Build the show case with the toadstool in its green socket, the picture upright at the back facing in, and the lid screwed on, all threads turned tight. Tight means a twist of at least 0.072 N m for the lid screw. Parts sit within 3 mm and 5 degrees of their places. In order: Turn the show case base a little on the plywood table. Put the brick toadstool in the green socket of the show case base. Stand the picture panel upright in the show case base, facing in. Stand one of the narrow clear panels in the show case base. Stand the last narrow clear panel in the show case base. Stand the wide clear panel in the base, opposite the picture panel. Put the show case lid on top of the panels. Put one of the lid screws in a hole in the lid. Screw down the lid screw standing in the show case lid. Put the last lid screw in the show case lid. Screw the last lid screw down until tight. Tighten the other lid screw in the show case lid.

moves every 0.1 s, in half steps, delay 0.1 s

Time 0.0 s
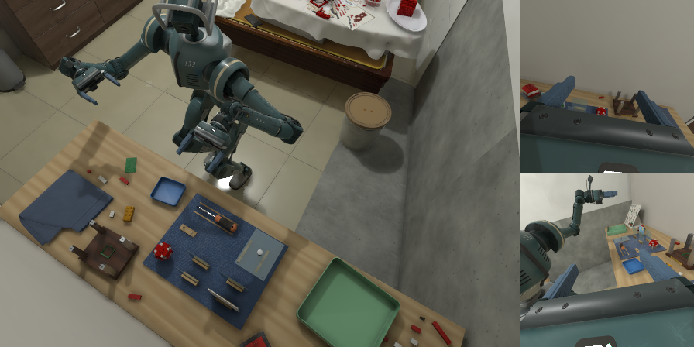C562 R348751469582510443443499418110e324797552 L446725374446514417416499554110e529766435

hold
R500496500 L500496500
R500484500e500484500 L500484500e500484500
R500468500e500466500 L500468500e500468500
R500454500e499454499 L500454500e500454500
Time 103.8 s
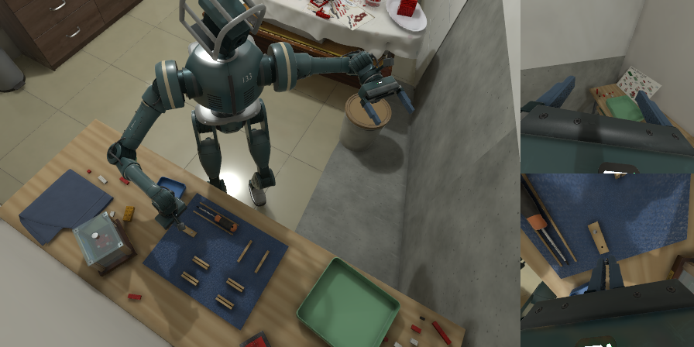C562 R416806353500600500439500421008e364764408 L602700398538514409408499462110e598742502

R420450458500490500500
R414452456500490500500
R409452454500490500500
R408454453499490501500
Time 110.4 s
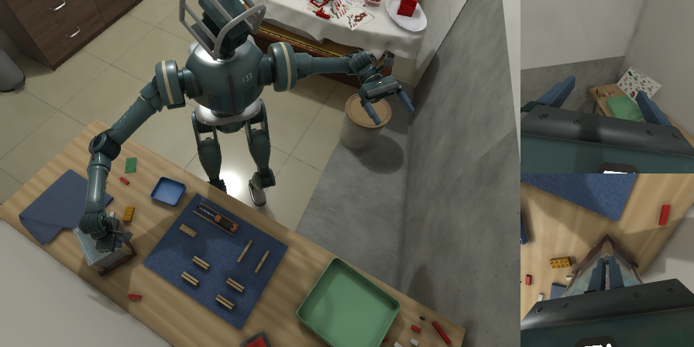C562 R371797331500600500482500402008e360750405 L602700398538514409408499462110e598742502

R499502499500620500500e507514498
R499502499500618500500
R499502499500618500500
R499502499500620500500
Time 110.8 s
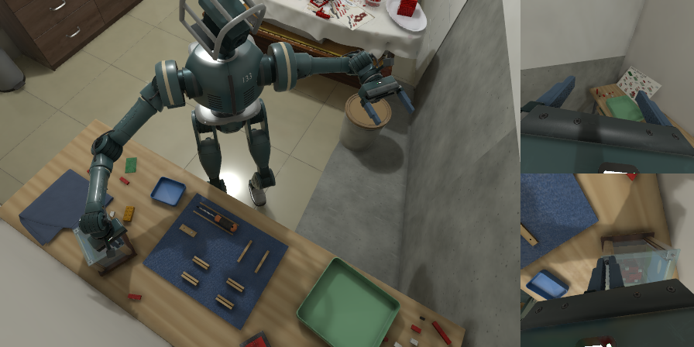C562 R371797331500600500414500450008e361752405 L602700398538514409408499462110e598742502

R499502499500620500500
R499502499500618500500
R499502499500618500500
R499502499500618500500e511516497
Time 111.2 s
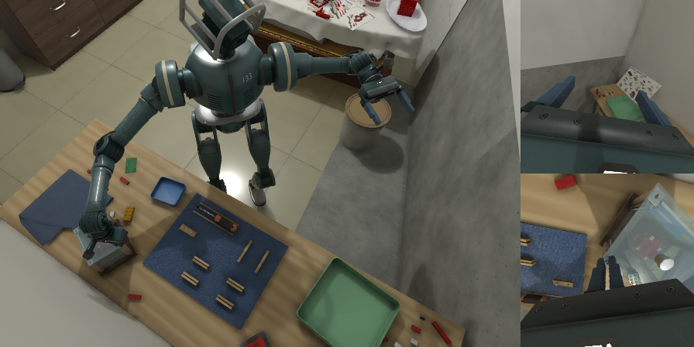C562 R371797331500600500406500533008e362754404 L602700398538514409408499462110e598742502

R500502497500620500500
R500502497500620500500
R499502499500618500500
R499502499500618500500
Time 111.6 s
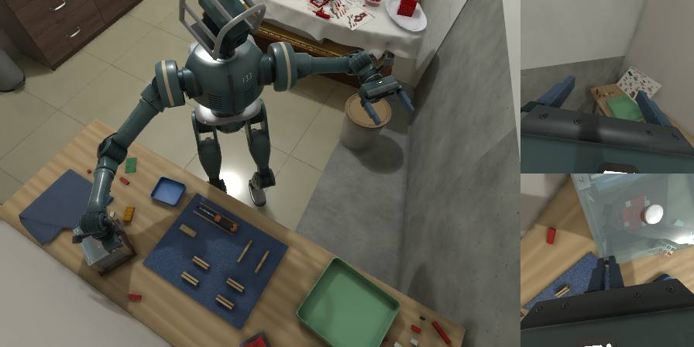C562 R371797331500600500465500594008e364757404 L602700398538514409408499462110e598742502

R497502497500618500500
R498502496500620500500
R498502496500618500500
R499502499499618499500
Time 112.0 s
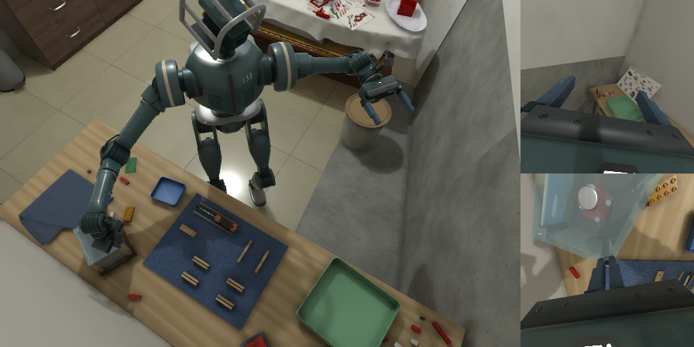C562 R371797330500600501549499587008e367759403 L602700399538514409408499462110e598742502

R499502499499612499500
R499502499500572500500
R499502499500526500500
hold
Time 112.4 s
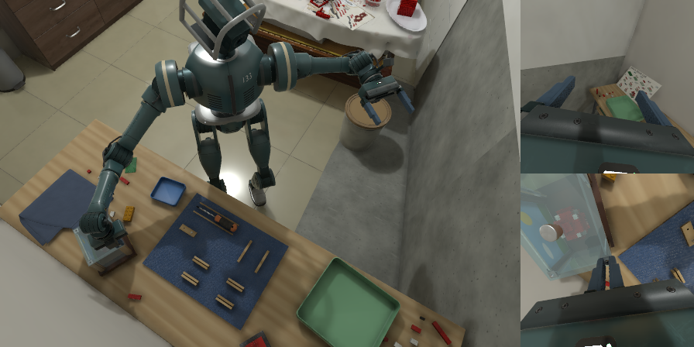C562 R371797330500600500587500550008e368761403 L602700398538514409408499462110e598742502

hold
R499500499500488500510
R499500499500470500507
R499498501500434500500
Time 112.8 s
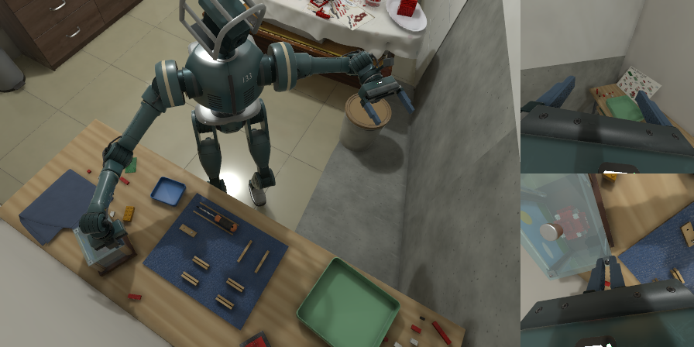C562 R371797330500600500581499558015e368761403 L601700398538514409408499462110e598742502

R499498501499402501500
R500498500499384501500
R500500500500382500500
R500500500500380500500
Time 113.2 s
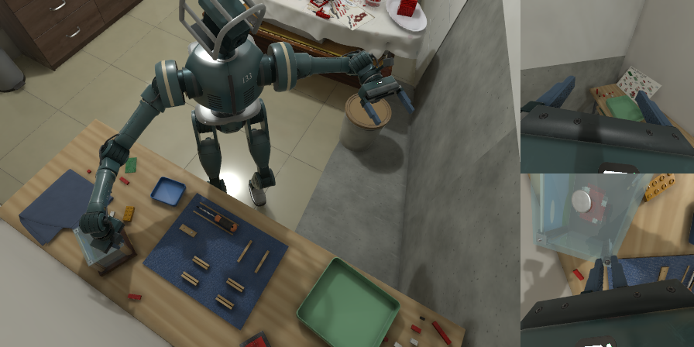C562 R371797330500600500517500599015e365757404 L602700398538514409408499462110e598742502

R500500500500380500500
R500500500500382500500
R500500500500382500500
R500500500500380500500
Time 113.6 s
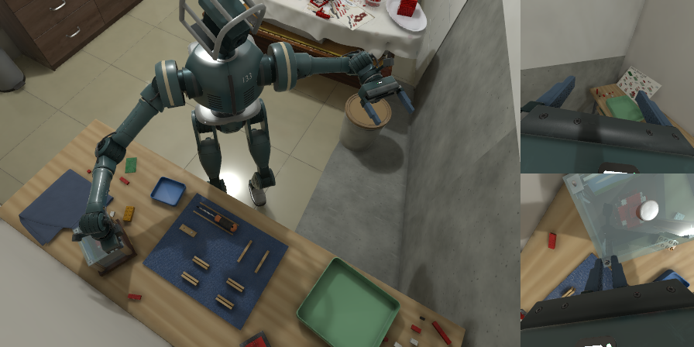C562 R371797330500600501436499577015e362754404 L602700398538514409408499462110e598742502

R501500499499380499500
R500500500499382499500
R499498501499382501500e496498502
R500500500499382501500
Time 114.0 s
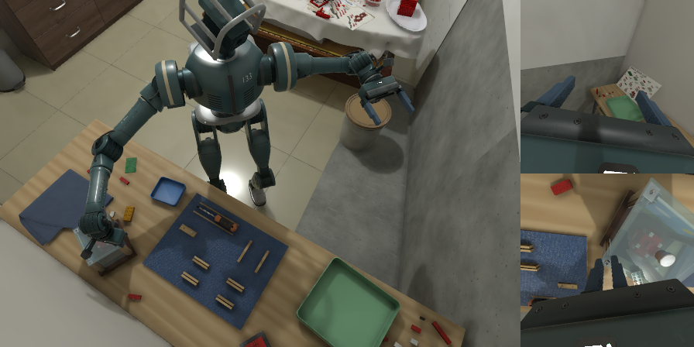C562 R371797330500600500400500500015e361752405 L601700398538514409408499462110e598742502

R503502500500380500500
R500500500500382500500
R500500500500382500500
R500498500500380500500
